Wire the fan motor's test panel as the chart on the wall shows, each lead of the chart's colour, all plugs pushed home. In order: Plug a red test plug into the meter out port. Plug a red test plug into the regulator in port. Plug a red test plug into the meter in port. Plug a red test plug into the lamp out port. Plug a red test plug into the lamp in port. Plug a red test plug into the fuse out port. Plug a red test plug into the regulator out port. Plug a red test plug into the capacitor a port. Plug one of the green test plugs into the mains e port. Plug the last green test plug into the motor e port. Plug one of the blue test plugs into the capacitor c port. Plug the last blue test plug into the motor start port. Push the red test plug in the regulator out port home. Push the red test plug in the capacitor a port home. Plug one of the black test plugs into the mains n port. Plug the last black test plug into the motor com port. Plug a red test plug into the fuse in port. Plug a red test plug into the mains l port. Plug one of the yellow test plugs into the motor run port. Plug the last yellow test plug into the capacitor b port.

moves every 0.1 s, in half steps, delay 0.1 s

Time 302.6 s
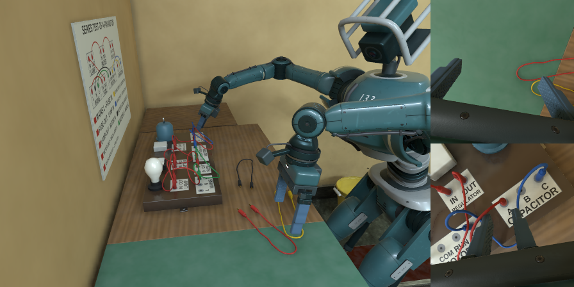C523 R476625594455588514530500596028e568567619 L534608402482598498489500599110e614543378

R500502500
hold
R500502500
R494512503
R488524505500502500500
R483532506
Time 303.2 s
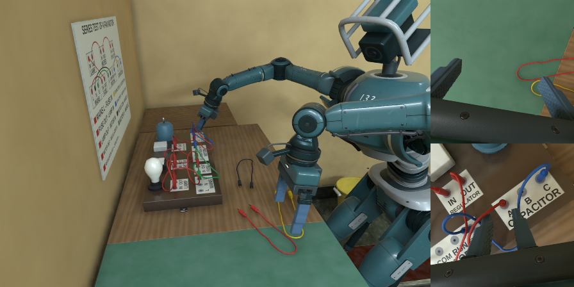C523 R475627594455588514530500596028e567568618 L534608402482598498489500599110e614543378

R483532506
R484532506
R486530505e487504489
R490518505
hold
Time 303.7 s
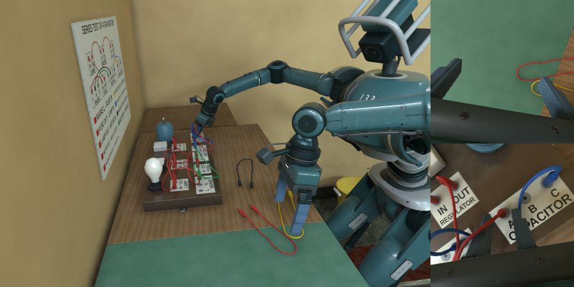C523 R471635596455588514530500595028e564570616 L534608402482598498489500599110e614542378

hold
R500500500500500500472
R500500500
hold
hold
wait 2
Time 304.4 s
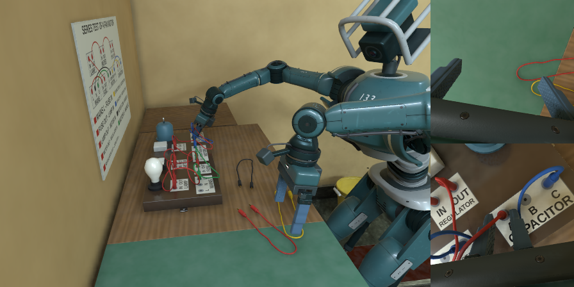C523 R471635596455588514530500595017e563570615 L534608402483598498489500599110e614542378

hold
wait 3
R500504500
R502508500
R502518502
R502526502
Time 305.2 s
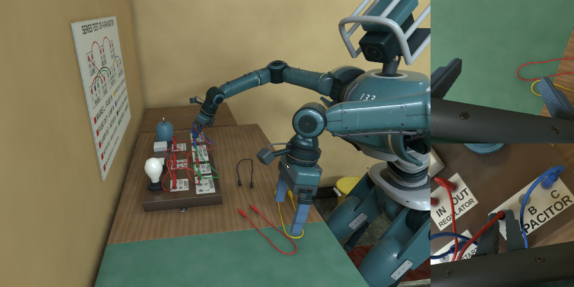C523 R471635596454588515531500595011e564570615 L534608402482598498489500599110e614542378

R502528502
R502532502
hold
R502530502
R502520500
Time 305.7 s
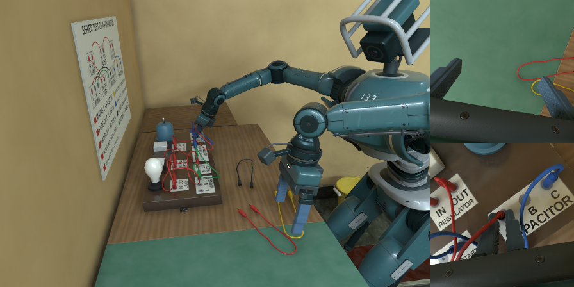C523 R471635596453587515531500595011e564571616 L535608402482598498489500599110e614542378

R502510500
R502504500
R502500500
R502498500
hold
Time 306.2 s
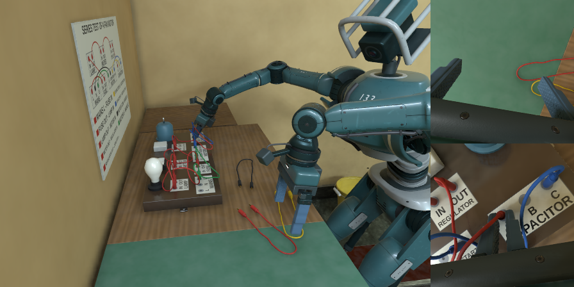C523 R471635596454588515530500595011e564571616 L534608402483598498489500599110e614542378

hold
R502498500500500498517
hold
hold
hold
hold
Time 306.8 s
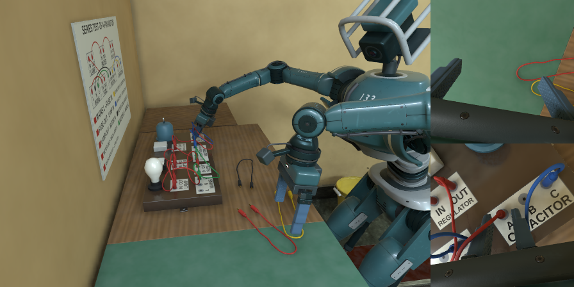C523 R471635596455588514530500595028e564571615 L534608402482598498489500599110e614542378

hold
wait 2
R514472495
R529442491
R541418486496502500500
R547414483492506499500e535474523
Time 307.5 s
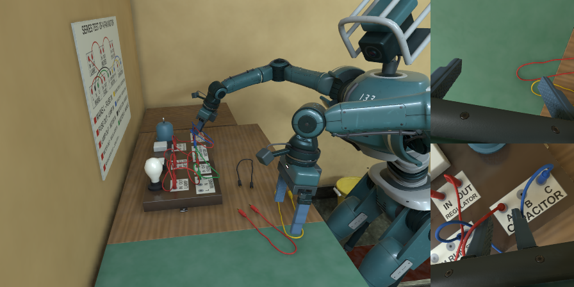C523 R475627595455588514530500595028e566569617 L534608402483598498489500599110e614542378

R548424475482514498500e534476521
R545442467472520497500e528486517
R542462457467522495500e522494514
R543478449465522494500e519496512
R542490441467522493500e513502509
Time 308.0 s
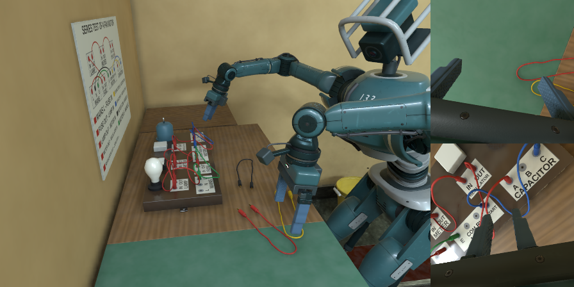C523 R487612586458591502544518588028e574564623 L534608402482598498489500599110e614542378

R540500438467524491500e509506507
R538508436467522491500e504506504
R535514434467522489500
R534518436469522489500
R533518434469522487500
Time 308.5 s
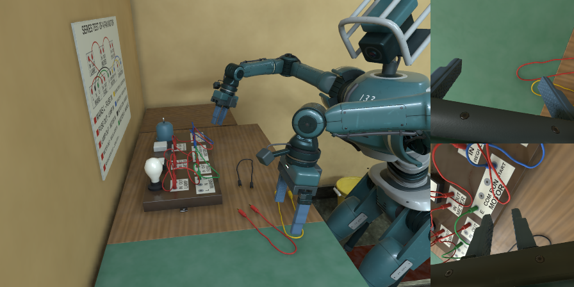C523 R497612570464592483563537569028e577565624 L534608402483598498489500599110e614543378

R533520434468522485500
R533520434470522485500
R534518436470522485500
R534518436470522483500
R534518436470522481500e494502497
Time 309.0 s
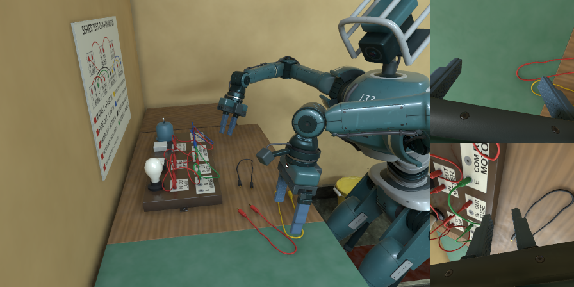C523 R506617553471589465580543543028e576568624 L534608402482598498489500599110e614543378

R533520434472520479500
R533518434474520479500
R534518436474520479500
R534518436473520477500
R534518436473520477500
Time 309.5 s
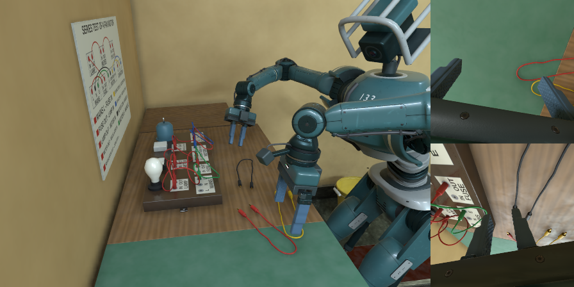C523 R514622537479583449593533516028e573569623 L534608402483598498489500599110e614542378

R533520434473520475500
R534520436475518474500e480506486
R534522436475516474500e480506486
R532522440477516474500
R527530451481514476500
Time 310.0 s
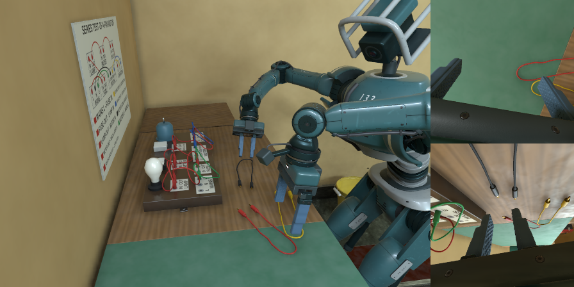C523 R523627520488574434599512495028e568572620 L534608402483598498489500599110e614542378

R519530466486510481500
R508522483491506489500
R501508494
hold
hold
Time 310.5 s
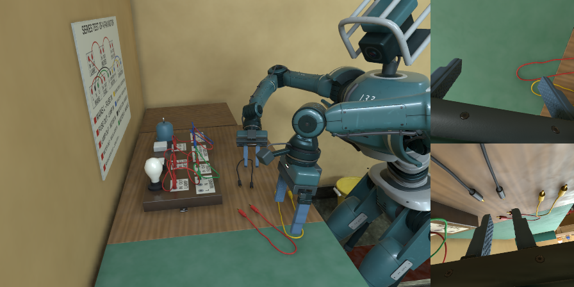C523 R526632514491569429599499488028e565576617 L534608402482598498489500599110e614543378

R500522480500496502500
R498546460500494502500
R497556456
R497550468500498500500
R500540482
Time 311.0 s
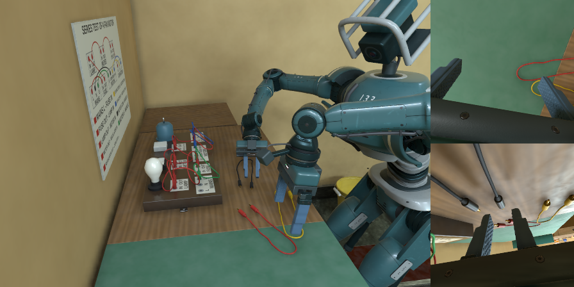C523 R526641507493569428600500490028e559578612 L534608402483598498489500599110e614543378

R499532492
hold
R500506500
hold
R500504500500498500472
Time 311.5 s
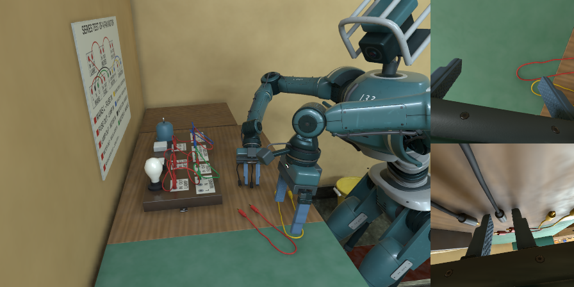C523 R526646505493569428600500491028e557581609 L534608402482598498489500599110e614543378

hold
hold
R494504501502502502500
hold
hold
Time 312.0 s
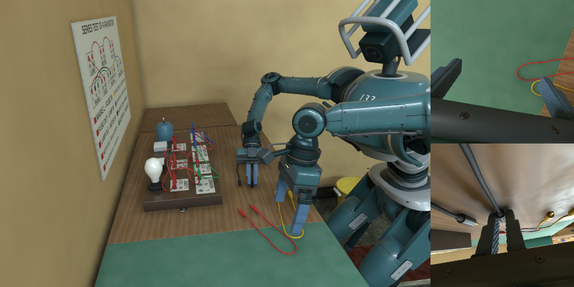C523 R526646505494569428600500492011e557582609 L534608402482598498489500599110e614543378

hold
hold
R498472500502500504500e498474502
R498436500505498508500e505450506
R500402500510494515500e509434507
R502392502514492521500
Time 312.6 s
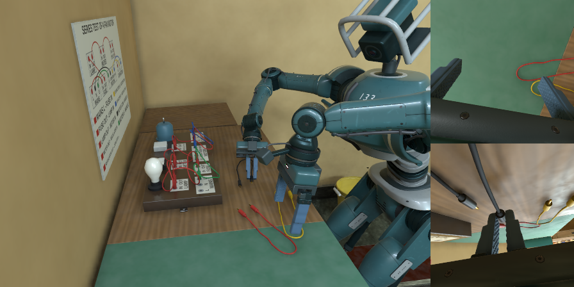C523 R526638505492571430600504493011e557576609 L534608402483598498489500599110e614542378

R500384500519492524500
R502384502519490524500
R502384502519490524500
R502384504519490524500e515432488
R502384502520488522500e514430482
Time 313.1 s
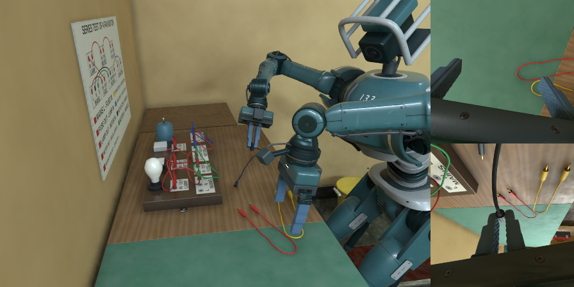C523 R526608506481578441597526503011e561560609 L534608402483598498489500599110e614543378

R502384502520488522500e514434478
R502384502520488522500
R502384504522488522500
R500384504522488520500
R500384502522488520500e517440466
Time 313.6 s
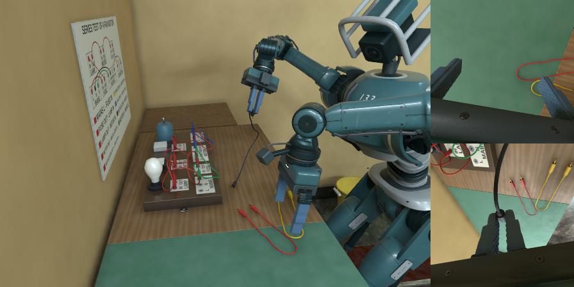C523 R527578507470583453588542520011e564543604 L534608402483598498489500599110e614542378

R502384504522488520500e520440464
R507384507522488520500e522444464
R510390521522488518500e525452471
R516398539524488518500
R529430563524488516500
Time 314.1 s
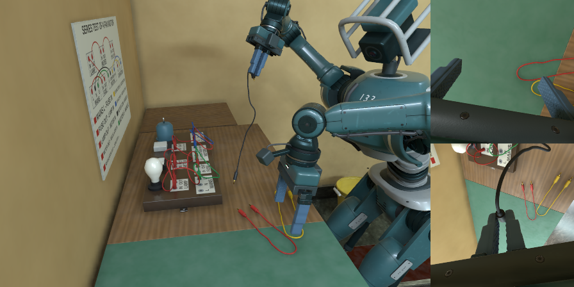C523 R528548510461586466577551539011e569529596 L534608402483598498489500599110e614542378

R540470576524488516500
R537528548526488515500
R528574499526488515500
R512596457526488513500e485492475
R496598440525486511500e475486452
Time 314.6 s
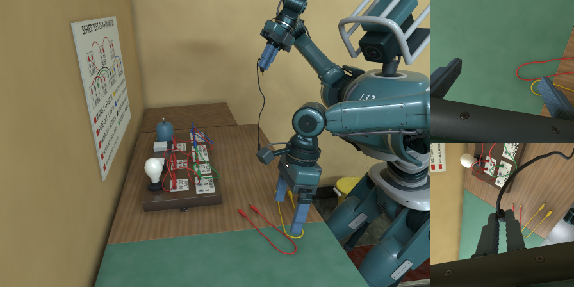C523 R536551519451585481564550558011e575528601 L534608402482598498489500599110e614542378

R476596442525486509500e464490439
R459594450523488512500e455500436
R444592460523488512500e453506438
R434588469523488510500e454514440
R423584476525488509500e456522442
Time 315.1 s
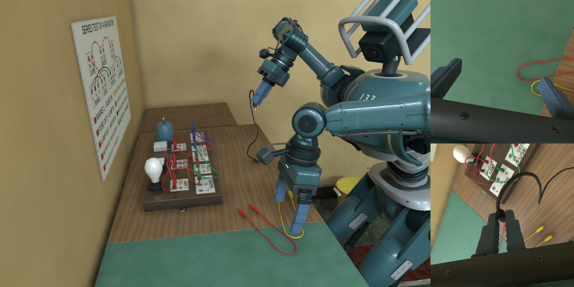C523 R527576506444583493552541575011e566526586 L534608402482598498489500599110e614542378

R418582480525488509500e456528442
R414580483525488509500e458530442
R414578485525488509500
R416578485527488507500
R416578483527490507500
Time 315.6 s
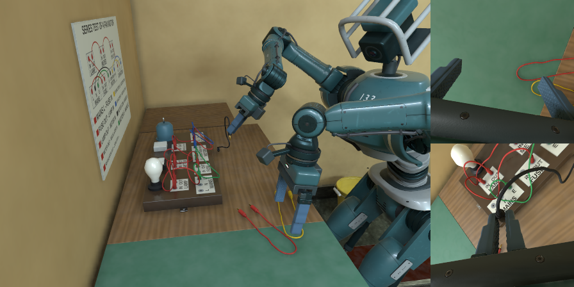C523 R506597501438579506541525588011e555533571 L534608402482598498489500599110e614542378

R416580485525490505500
R418580484525490505500e471552435
R424580488525490505500e477552434
R436576488523492506500
R457568492516494502500
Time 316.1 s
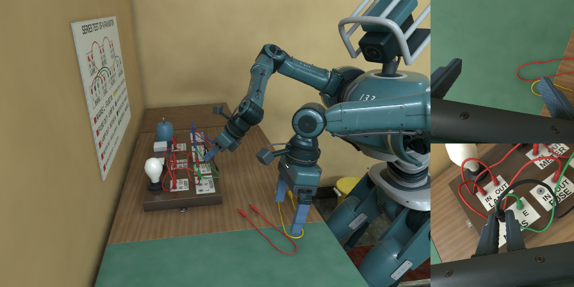C523 R486618497434573518532506595011e546546554 L534608402482598498489500599110e614542378

R477556496510496501500
R492532501
R498512502
hold
hold
R504468502496500500500
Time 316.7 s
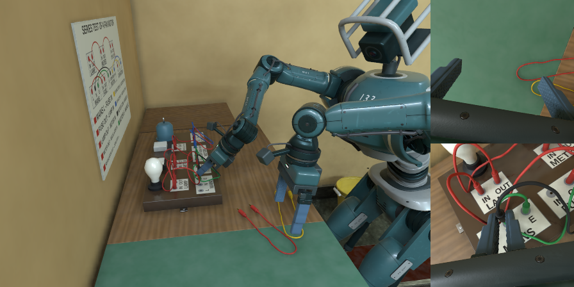C523 R482627496433571521529500596011e544555548 L534608402482598498489500599110e614543378

R513436505492500499500e513456527
R533414513482500498500e520438554
R558416520474500497500e524436580
R577422528472500497500e530442593
R588430531471502495500e534450593
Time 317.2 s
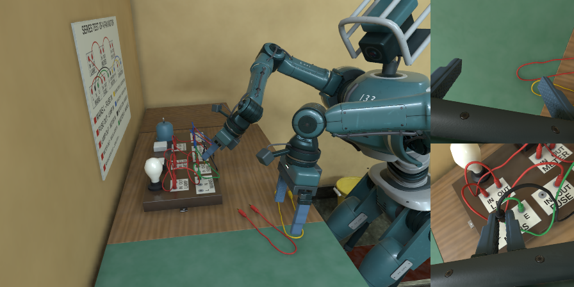C523 R488612499434574512529511595011e547544558 L534608402483598498489500599110e614543378

R596442532473502495500e538460591
R600450532476500497500e541468588
R604460533477500496500e543476582
R606466533479500496500e544482576
R608470535481500496500e545484570
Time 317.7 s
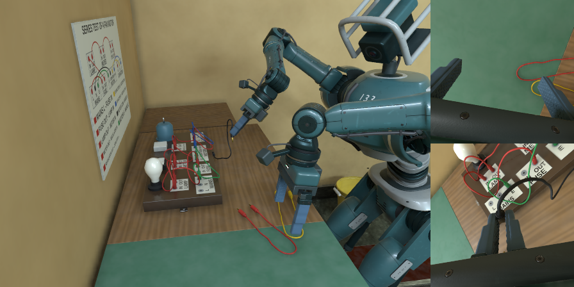C523 R513597507435576494530532590011e557534581 L534608402483598498489500599110e614543378

R608470535486500497500e549484561
R608466537490502497500e552482555
R594462536492502497500e552486551
R533458531
R464460520500500498500
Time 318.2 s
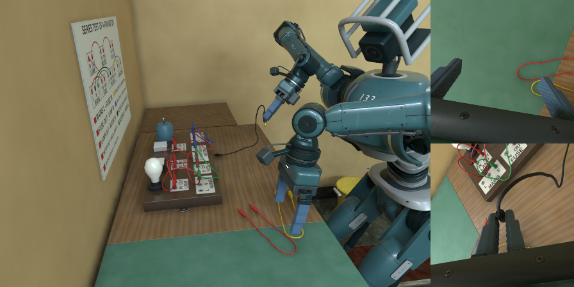C523 R540588516437576485530543585011e570530598 L534608402483598498489500599110e614542378

R414484501504500500500
R396510483508500501500e462512468
R394536471512500503500e450508445
R400550466514500503500e445512433
R408564461517500504500e442516424
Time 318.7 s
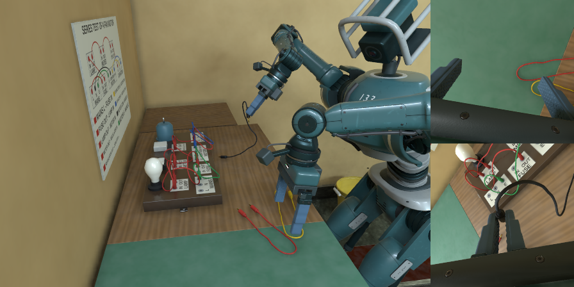C523 R522587515437577488531538587011e565533595 L534608402482598498489500599110e614542378

R413570459519500504500e445520415
R417574458523500504500
R419574458524500503500
R421574458527500505500
R421576460529500505500e463546393
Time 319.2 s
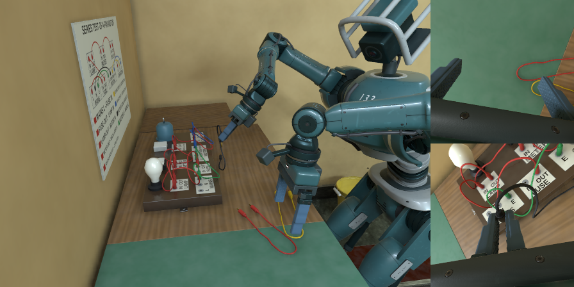C523 R499604505436577502531523592011e551539573 L534608402482598498489500599110e614542378

R428576461529500505500e471552396
R436574466527498505500e478556406
R460568478519498504500e485550433
R483556488510498503500
R496534496504500502500
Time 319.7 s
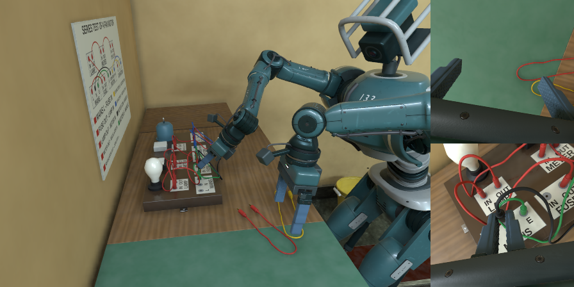C523 R482623497433572519530502595011e544552550 L534608402482598498489500599110e614542378

hold
hold
hold
R502478498
R502456498
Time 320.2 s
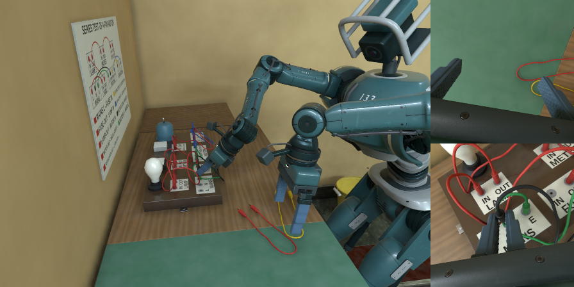C523 R481627497433571521530500595011e544555548 L534608402482598498489500599110e614542378

R502442498
R503446494
R512464479e510480485
R520484464
R521514466
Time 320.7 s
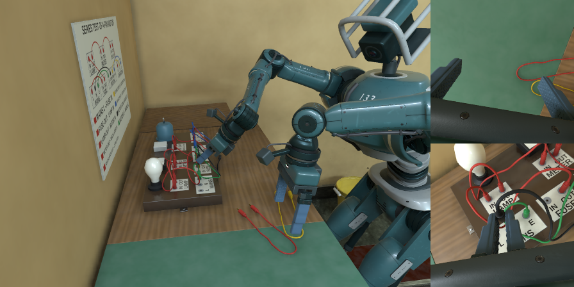C523 R483616494433571521530501595011e546549548 L534608402483598498489500599110e614542378

R514534476
R505550491
R502554498
R500552500e495524488
R498546502
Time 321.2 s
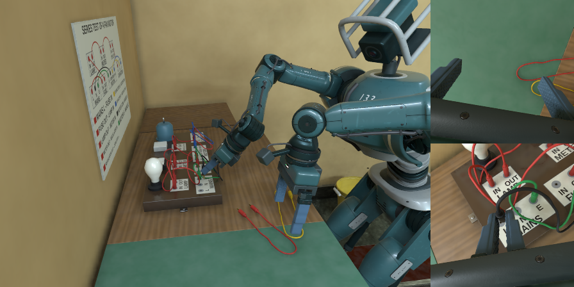C523 R486624489433571521530500595011e545554543 L534608402482598498489500599110e614542378

R493532513
R488520523
R487508528
R488504523
R490500521
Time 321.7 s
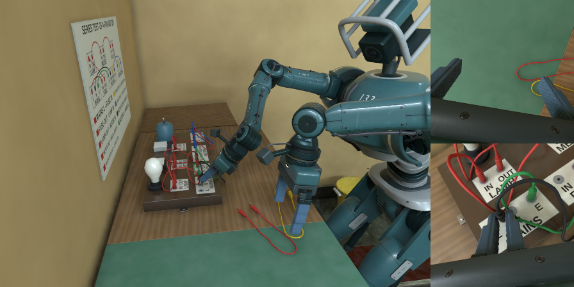C523 R484632493433571521530500595011e543558544 L534608402482598498489500599110e614543378

R492500519
R493500513
hold
hold
hold
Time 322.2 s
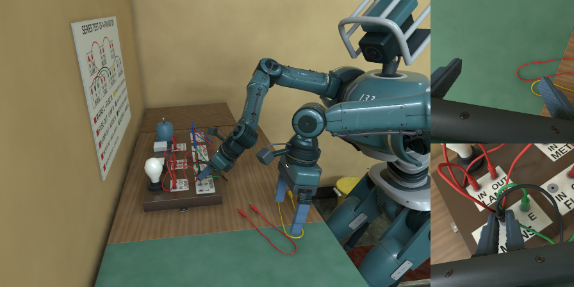C523 R482632497433571521530500595011e543558547 L534608402482598498489500599110e614543378

hold
R500502502
R500504502
R500508502
R500510500
R500510500
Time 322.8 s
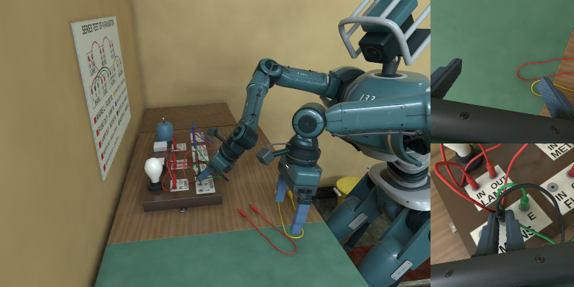C523 R482633497433571521530500595011e543558547 L534608402483598498489500599110e614543378

R500510500
R502508500
hold
hold
R502516500
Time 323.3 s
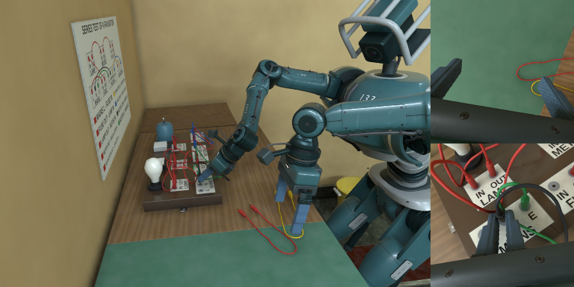C523 R482634497432571521530501595011e543559547 L534608402482598498489500599110e614543378

R502526500
R502532502
R502532502
R502536502
R502536502
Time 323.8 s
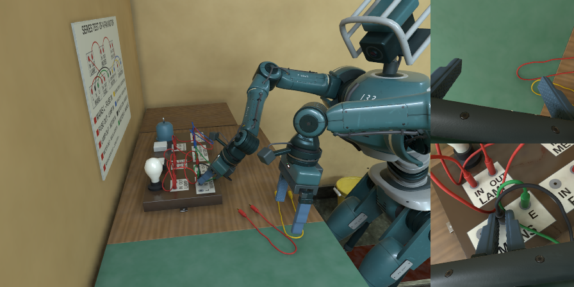C523 R482636497431569521530501595011e542561547 L535608402482598498489500599110e614542378

hold
hold
R502518502
R504508502
R504502502
R504496502
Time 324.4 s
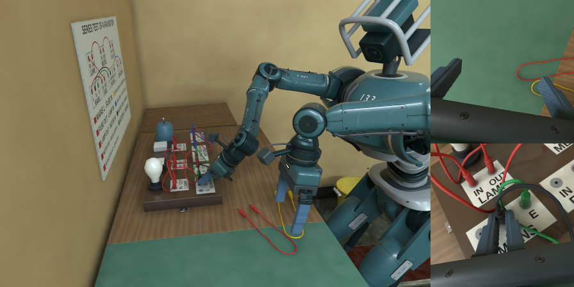C523 R482637497431570521530501595011e542561547 L534608402482598498489500599110e614543378

hold
hold
R504496500502500498517
hold
R502496500
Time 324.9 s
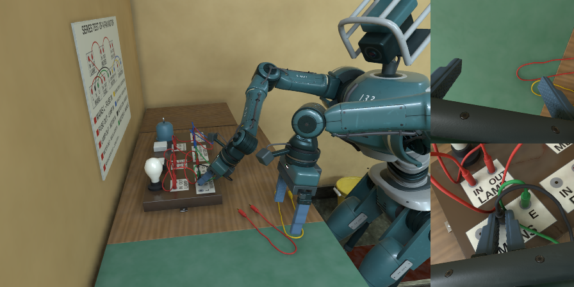C523 R482637497433571521530500595014e542561547 L534608402483598498489500599110e614543378

hold
hold
hold
R521478494
R541458488
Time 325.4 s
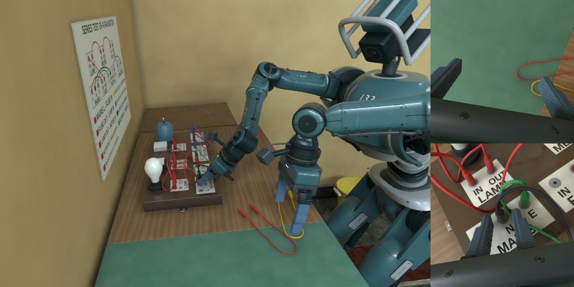C523 R482636497433571521530500595028e542561547 L534608402482598498489500599110e614543378

R553444486506496497500
R549448491514492495500
R540456500521488490500
R531468511527484485500e512468499
R522476522530482483500e510472501
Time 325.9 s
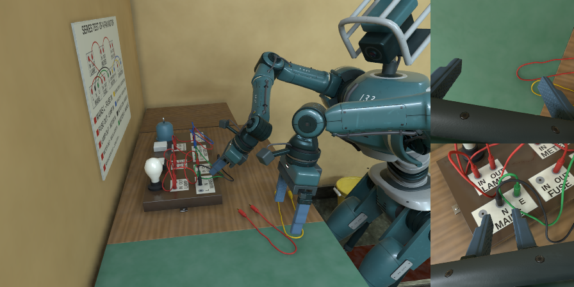C523 R493624495434572523524491597028e545552548 L534608402483598498489500599110e614543378

R517482530530482481500e509476507
R514488537530482481500
R510490539528482481500
R506492540528482481500
R504494542528482481500
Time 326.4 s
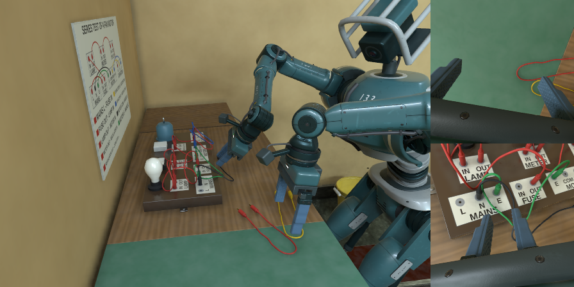C523 R498619503442575532504463593028e547546551 L534608402483598498489500599110e614542378

R504498542528482479500
R502498542526482479500
R500498542526482477500
R500498542526480477500
R500500542526480477500
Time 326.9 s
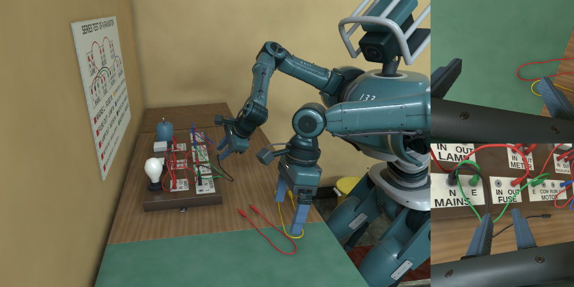C523 R499618514450576541480443580028e547544556 L534608402482598498489500599110e614542378

R500500542524480477500
R500500542524480475500e503494514
R500500542524482475500
R500500540521482474500
R500500542521480474500
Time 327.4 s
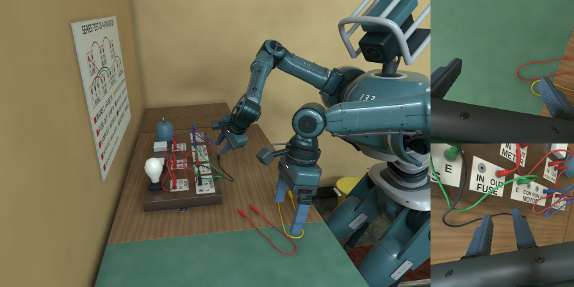C523 R499618524458576549454435561028e548543560 L534608402483598498489500599110e614543378

R500502542521480474500
R500500542521480474500
R500500540519482472500
R500502542519482472500
R500504542517482472500e494514523
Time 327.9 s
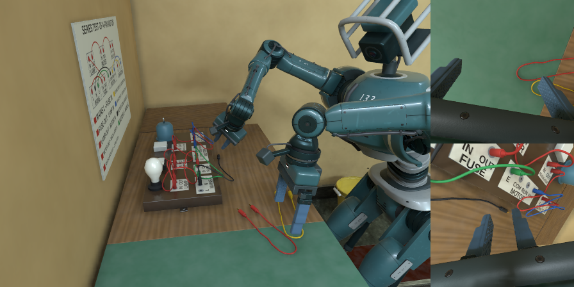C523 R499618535467576556430440539028e547544565 L534608402482598498489500599110e614543378

R500504542517480472500e493520527
R500504542517480470500e496514523
R500506540517482470500
R500508538515482470500
R500514540515482468500
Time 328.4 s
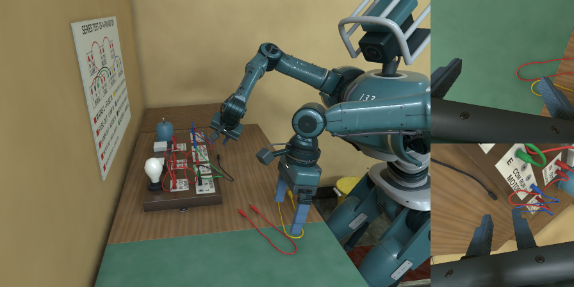C523 R499619546476574563411457517028e547547570 L534608402483598498489500599110e614542378

R500520536515482468500
R499526530513482469500
R500532522513482469500
R502536516511482469500
R501540508509484471500
